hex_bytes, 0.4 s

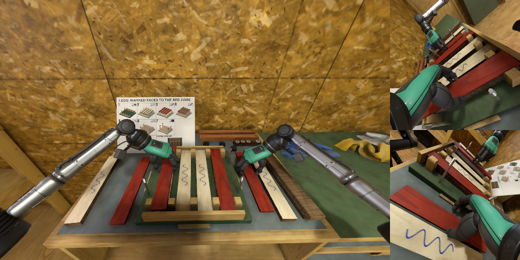R 237 455 387, 0 100 -1, -100 0 -2, 51, tips 15 14 124, 23 80 125, 6 80 125, -10 40 66, -21 39 60. L -115 406 366, 6 100 3, -100 6 -3, 41, tips 15 -19 124, 24 -75 125, 6 -75 125, -10 -43 56, -22 -42 50. Base. Head 0 26. Camera 870, 0 52 85, 100 0 0

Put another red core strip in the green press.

7FF77F8168008008007327FF7F37FF8008008008008008008008008008008008008187EF89079E83D800B86800800800800800800800800800800800800800800800800800800800800
